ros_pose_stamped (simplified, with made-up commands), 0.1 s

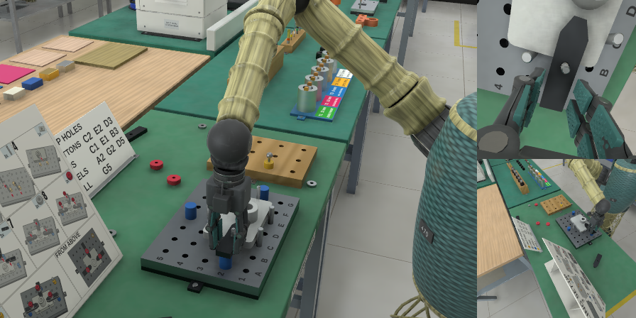R 636 -32 100, -1 0 -100, -88 48 0, 41. Base. Camera 788 909 815, -16 -86 -48, -99 16 3
pose: {position: {x: 0.6356, y: -0.0320, z: 0.0997}, orientation: {x: 0.511, y: -0.860, z: -0.001, w: 0.004}}
gripper: {position: 0.0408}
base: {forward: 0.0000, left: 0.0000, turn_left: 0.000}

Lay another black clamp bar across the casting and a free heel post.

pose: {position: {x: 0.6408, y: -0.0284, z: 0.1145}, orientation: {x: 0.507, y: -0.862, z: -0.001, w: 0.003}}
